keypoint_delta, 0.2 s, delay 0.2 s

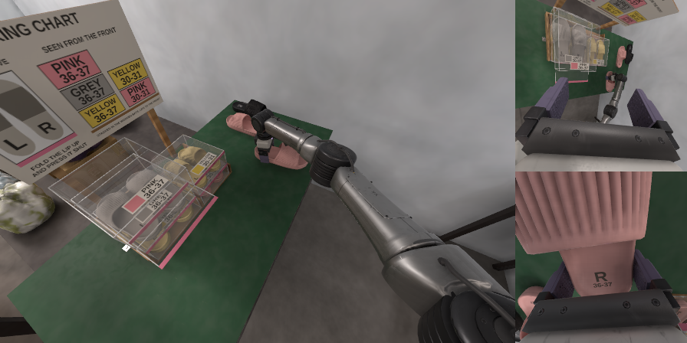R 46 605 584, 13 99 -4, -28 0 -96, 85. L -338 7 105, -6 76 64, 45 -56 70, 94. Base. Head -36 52. Camera 662, 0 79 62, 100 0 0

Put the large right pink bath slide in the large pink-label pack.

R497443459473499502532499514 L500500500 B500500500 E500501
